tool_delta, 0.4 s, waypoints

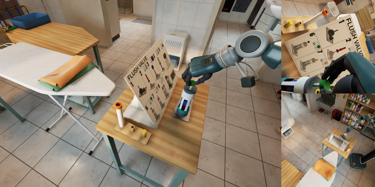R 210 350 416, 6 93 37, -99 2 11, 15, tips 14 30 124, 23 60 125, 5 60 125, -10 43 56, -22 42 51. Base. Head -3 45. Camera 576, 0 70 71, 100 0 0

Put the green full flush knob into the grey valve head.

R501500504500500500485t501516495i499492498m500492496r500500500l500500500 B500500500 E501500
